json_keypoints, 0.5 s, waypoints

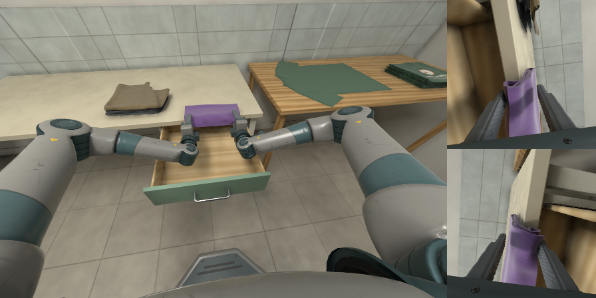R 778 -161 820, 99 0 -14, -14 0 -99, 57. L 777 74 820, 99 0 -14, 14 0 99, 56. Base. Head -8 48. Camera 134 -11 1305, 66 -9 -75, -14 -99 0
{"right": {"points": [659.0, -161.4, 836.8, 783.2, -161.2, 858.2, 772.6, -161.2, 782.3]}, "left": {"points": [657.7, 74.5, 836.3, 781.8, 74.2, 857.8, 771.5, 74.1, 782.3]}, "base": [0.0, 0.0, 0.000], "head": [-0.140, 0.838]}

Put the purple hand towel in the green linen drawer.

{"right": {"points": [645.6, -161.2, 847.2, 768.4, -160.9, 857.9, 760.5, -161.2, 802.8]}, "left": {"points": [644.2, 73.8, 846.5, 766.9, 73.6, 858.2, 759.4, 73.5, 802.5]}, "base": [-0.1, 0.0, 0.000]}
